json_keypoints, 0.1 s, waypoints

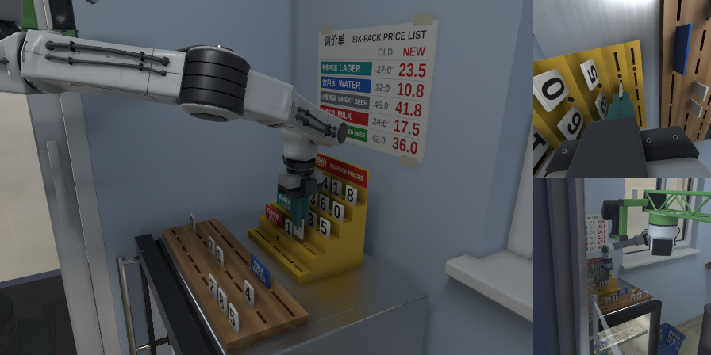R 894 -2 115, 0 1 -100, -100 -7 0, 4. Base. Camera 490 -752 492, 37 88 -30, 92 -40 -1
{"arm": {"points": [894.4, -3.4, 234.7, 906.0, -1.4, 114.6, 882.3, -3.0, 114.7]}, "base": [0.0, 0.0, 0.000]}

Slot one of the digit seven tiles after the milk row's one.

{"arm": {"points": [894.2, -2.2, 230.9, 904.2, -1.2, 110.9, 884.2, -2.5, 110.9]}, "base": [-0.2, -0.2, 0.000]}
